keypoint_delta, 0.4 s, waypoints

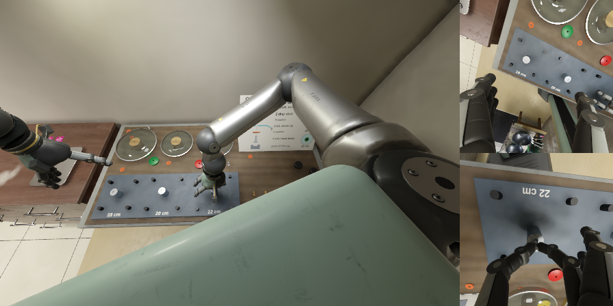R -72 659 215, -10 100 -2, -98 -10 -18, 0, tips 0 -10 144, 23 79 145, 0 8 146, -23 79 145. L -472 449 199, 0 100 0, 92 0 38, 126, tips 0 76 145, 23 -74 147, 0 -74 147, -23 -74 147. Base. Camera 755, 0 86 51, 100 0 0

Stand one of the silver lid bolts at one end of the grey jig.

R500501500496500499505501500t500509496i500500500m500487494r500500500 L500500500500500500500500500
